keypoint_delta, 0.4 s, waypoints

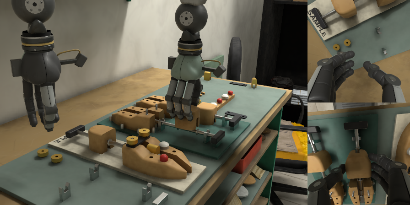R 89 323 837, 0 100 0, -54 0 -84, 52, tips 0 -36 145, 23 29 146, 0 34 146, -23 33 146. L -221 281 663, 0 100 0, 49 0 -87, 20, tips 0 19 145, 23 -18 147, 0 -18 147, -23 -18 147. Base. Camera 1320, 0 34 94, 100 -1 0

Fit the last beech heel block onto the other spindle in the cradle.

R498504502492500485508499510t500510498i500494499m500494499r500494499 L500500501498500503502500495t500500500i500500500m500500500r500500500 B500500500
